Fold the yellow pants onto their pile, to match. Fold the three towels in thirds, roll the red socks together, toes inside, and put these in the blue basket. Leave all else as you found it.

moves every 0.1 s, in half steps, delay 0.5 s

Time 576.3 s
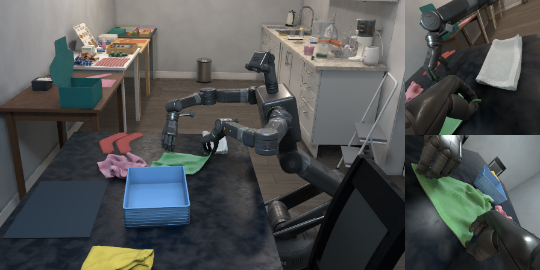C522 R465710727489599492502492400022t516531623i521567624m504568624r488569622l472571609e513665818 L516707712508599515572504431001t515460623i520443625m504444624r488449622l472447609e568653620

R502502502
R500504502
R500504500
R502504500t500502500i500498500m500498500r500498500l500498500
R502504500t500505499i500499500m500499500r500495500l500495500
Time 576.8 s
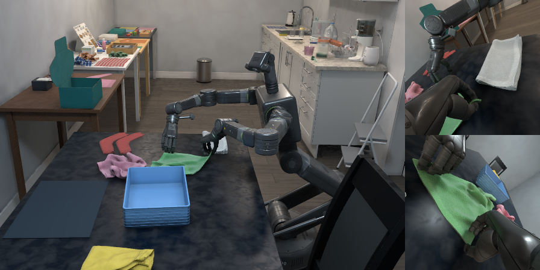C522 R465712727489599492502492400029t515525624i521568625m504569625r488569622l472571609e513667817 L516707712508599515572504431001t515460623i520443625m504444624r488449622l472447609e568653620

R502506502t501512497i500496499m500498499
Rt502518495i500493498m500496499r500496500l501496500
Rt501512497i500495499m500497499
Rt501513496i500493498m500496499
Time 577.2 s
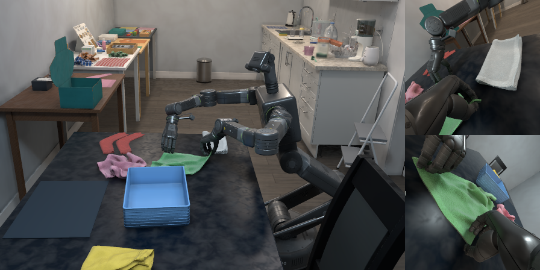C522 R464713727489599492502492400029t515525624i521568625m504569625r488569622l472571609e513667817 L516707712508599515572504431001t515460623i520443625m504444624r488449622l472447609e568653620

R502502502i500494499m500497500r500498500l500498500
Rt500505499m500497500
R502504502t500501500i500497500r500497500l500497500
Rt500498502i500498500r500497500l500497500
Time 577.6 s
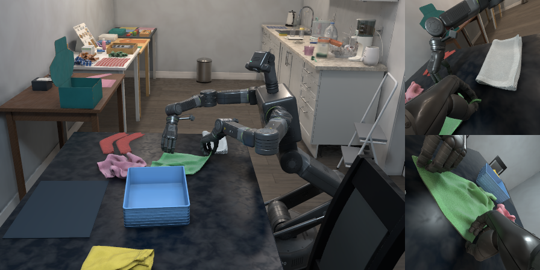C522 R464714727489599492502492400016t516534622i521565624m504566624r488565622l472567610e513668817 L516707712508599515572504431001t515460623i520443625m504444624r488449622l472447609e568653620

Rt499495503i500500501m500500501r500497500
Rt499493503i500501501l500498500
Rr500498500l500498500
Rt500495502r500498500l500498500
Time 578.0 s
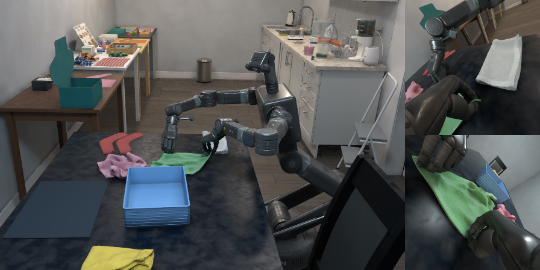C522 R464714727489599492502492400001t516545619i521560623m504562624r488562622l473564609e513668817 L516707712508599515572504431001t515460623i520443625m504444624r488449622l472447609e568653620

Rt500500501i500500501m500499500
Rt501505499i500497500m500498500
Rt501510496i500495499m500496499r500499500l500499500
Rt502513495i500492498m500495499r500498500l500498500
Rt501513495i500492498m500495499
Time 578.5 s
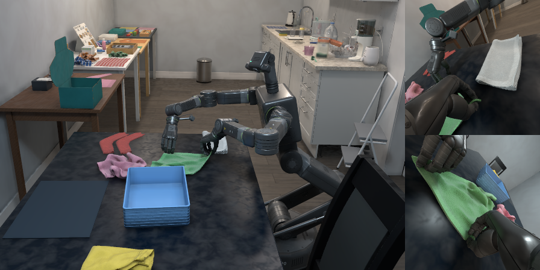C522 R464714727489599492502492400006t515539622i521560624m504561625r488559622l473561609e513668817 L516707712508599515572504431001t515460623i520443625m504444624r488449622l472447609e568653620

Ri500491497m500496499
R501504504t501513495r500499500l500499500
Ri499490497m500496499r500499500l500498500
hold
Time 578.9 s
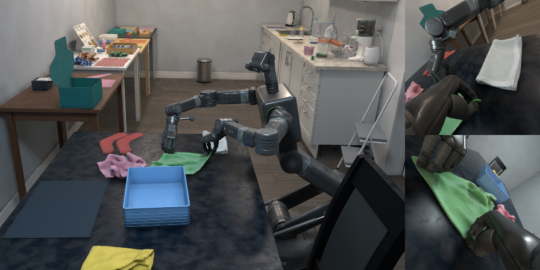C522 R464714727489599491502492400002t516542622i521559624m504559624r488557622l473559609e513668817 L516707712508599515572504431001t515460623i520443625m504444624r488449622l472447609e568653620

Rr500499500
R501506504t502514494i500489496m501496498r500499500
Rr500498500l500499500
Rr500499500
Rt501514494
R503504505
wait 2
R506478501500506500500 L501478492500500502500
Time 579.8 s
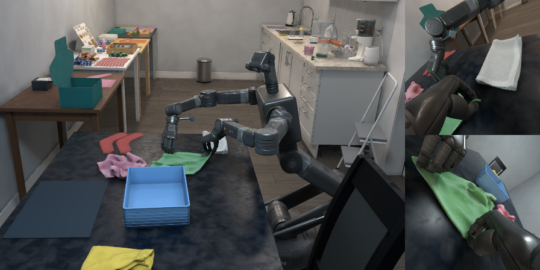C522 R464714727489599491502492400000t516543622i521558625m504556624r488553622l472555609e513668817 L516707712508599515572504431001t515460623i520443625m504444624r488449622l472447609e568653620

R511450498500512500500 L501458482499500504500
R513426494500516500500t501511496i499491497m500497499 L500446474499500506500
R513422492500516500500t500505499i499494499m500499500 L502446474499500506500
R513424494500516500500t500503499i499495499e500448502 L500448476499500506500
R511430494498516500500r500499500e502450502 L500452478499500506500
R507454497t500505498i500495498m500498499l500499500 L500468486
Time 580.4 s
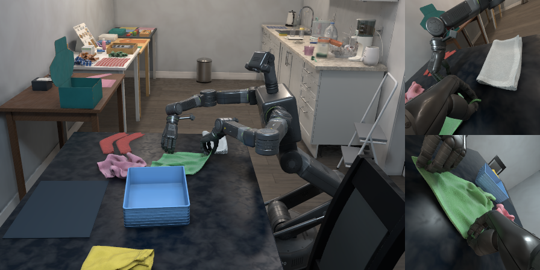C522 R465712727489599492499492400000t516543622i521558625m504556624r488553622l472555609e513667817 L516705711508599515572505431001t515460623i520443625m504444624r488449622l472447609e568653619

R504480501
hold
R502498502500500500500
hold
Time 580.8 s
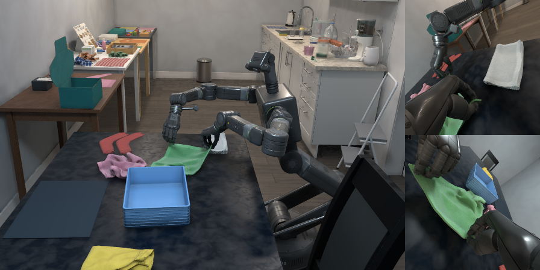C522 R467697725488599493488492401000t516542623i521558625m504557625r488553622l472555609e513658819 L516695705503599514572507431001t515460623i520443625m504444624r488449622l472447609e575652617

hold
hold
hold
R504468511495510503500 L491468494498500510500
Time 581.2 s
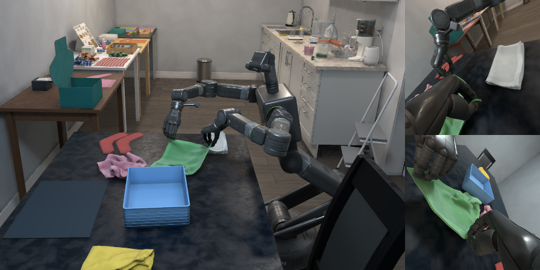C522 R467693725488599493485491402000t515542623i521557625m504556625r488552622l472554609e513654820 L516692704502599514572508431001t515460623i520443625m504444624r488449622l472447609e577652617

R507438521491520509500 L480440489499502518500
R508416528488524512500 L476420484500502522500
R510422526488524510500e516452541 L478424484501502520500
R508422526490524511500 L477422482500502522500
R508422526490524511500 L474424484500502522500
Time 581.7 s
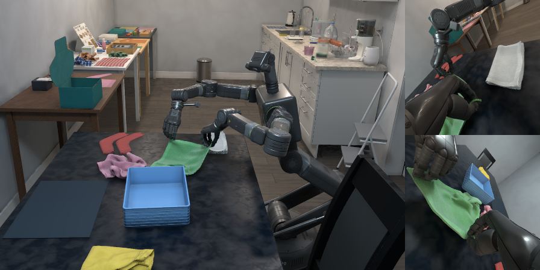C522 R468693725488599493485491402000t515542623i521557625m504556625r488552622l472554609e513654820 L516692704502599514572508431001t515460623i520443625m504444624r488449622l472447609e577652617

R508420526488526512500 L474424484500502522500
R506422527488524512500 L474426488500502522500
R499428534490522513500 L465430500500502522500m501504498
R489436543490520513500e523472534 L455436515498502522500e470470511
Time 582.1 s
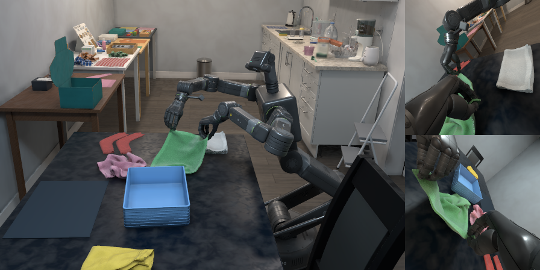C522 R468679729480597488471483406000t515542623i521557625m504556625r488552622l472554609e516646828 L511679701489598514569517430001t515459623i520443626m504444624r488449622l472447609e579651617

R484440548490520515500e523476536 L447440524498502522500e461462516
R481440552490520515500e523480534 L445438526498502522500
R484440550490518515500e523484532 L447440524498502522500
R484440548489518516500t501505499 L447440524498502522500
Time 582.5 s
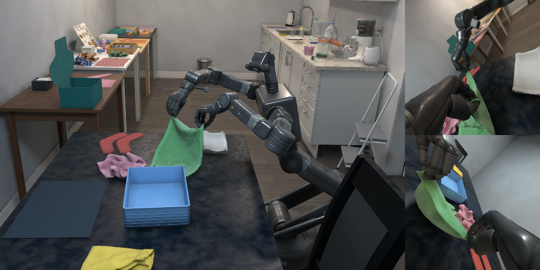C522 R469664734470594485458473414000t515542623i521557625m504556625r488552622l472554609e520637835 L505664697475596515565528429001t515459623i520443626m504444624r488449622l472447609e580650617

R484440546489518516500 L447440524500502522500
R484442548490518515500 L447442524500502522500
R482438550490518515500 L446440524498502522500
R484440550489518516500 L447440526498502522500
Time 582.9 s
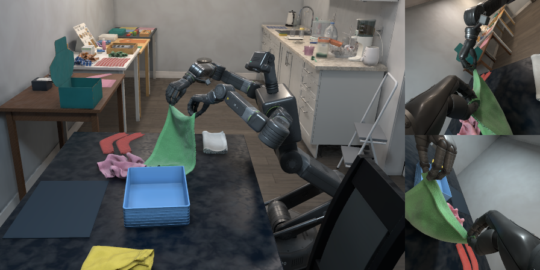C522 R466652742459590484449463422000t515542623i521557625m504556625r488552622l472554609e524632842 L494652701461591515559537428000t515459623i520443626m505444624r488449622l472447609e573643619

R481446554492516515500 L448446536499502520500
R481452558492514513500 L448450546497500518500
R478454561494512511500e518500525 L449454552496500513500
R478454561494510511500e520498526 L449454554498500514500
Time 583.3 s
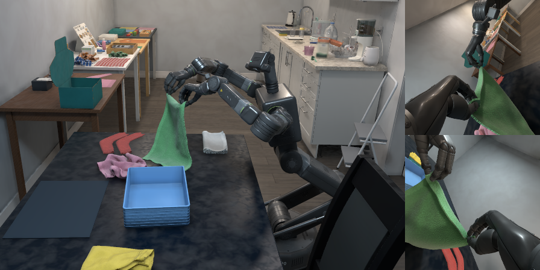C522 R461640752448584483444452432000t515543623i521557625m504556625r488552622l472554609e528630848 L482640705448584515552545427000t515459623i520443626m505444624r488449622l472447609e565638623

R480452562494510511500e519500523 L449454554498500514500
R480456560494510511500e517502521 L451456553498500514500e455472551
R478456559494512511500 L449454552498500514500e459470554
R478454561494512511500 L449452551498502514500e460472556
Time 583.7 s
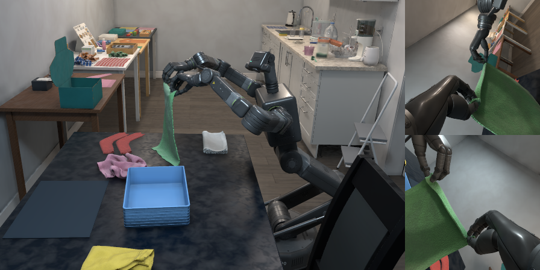C522 R457629762438577484443442442000t515543623i521557625m504556625r488552622l472554609e532629853 L471629711438577514544550426000t515459623i520443626m505444624r488449622l472447609e556632630

R480454560494510511500 L449454551495502515500e460476560
R481458558494510511500i500496499 L452458547496500513500
R488470537 L470470534498500510500
L490486513
